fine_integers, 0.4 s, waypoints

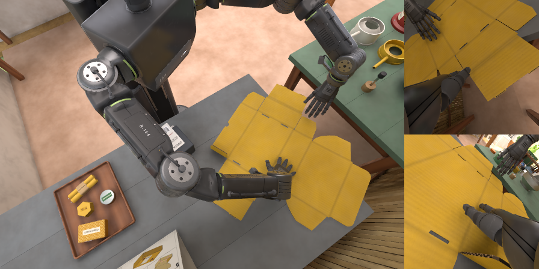R 586 -93 5, -3 -20 -98, 14 97 -20, 42, tips 58 73 73, 29 123 78, 5 133 80, -19 124 79, -42 103 70. L 589 304 46, -3 46 -89, -6 89 46, 25, tips 47 -87 63, 23 -120 82, 4 -129 86, -15 -122 82, -33 -103 71. Base. Camera 489 -329 800, -25 29 -92, 83 55 -6
58603,-9262,491,-2176,-31025,3115,4194,5770,7346,7284,2880,12262,7836,502,13338,7978,-1942,12424,7856,-4152,10323,6985,58887,30381,4565,1106,-30336,-7335,2500,4655,-8685,6292,2263,-12038,8153,360,-12851,8575,-1454,-12169,8196,-3324,-10295,7137,0,0,0

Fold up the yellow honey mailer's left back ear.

58436,-9373,-1109,-2132,-30985,3321,4069,5854,7275,7298,2887,12215,7847,495,13110,8307,-1914,12361,7943,-4137,10384,6964,59011,31425,4027,1086,-30299,-7611,2420,4744,-8669,6283,2191,-12062,8103,356,-12862,8560,-1433,-12089,8262,-3325,-10265,7168,-4,-9,1
